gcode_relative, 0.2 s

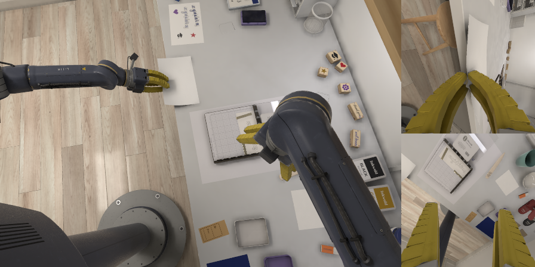R 576 -166 308, 0 0 -100, 7 -100 0, 110. L 602 300 4, 68 -45 -57, 48 -32 82, 0. Camera 367 -154 941, 19 21 -96, 72 -69 -1

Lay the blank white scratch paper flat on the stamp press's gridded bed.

T2 G91 G1 X-0.1 Y0.2 Z1.1 A0.0 B0.0 C0.0 S0.2
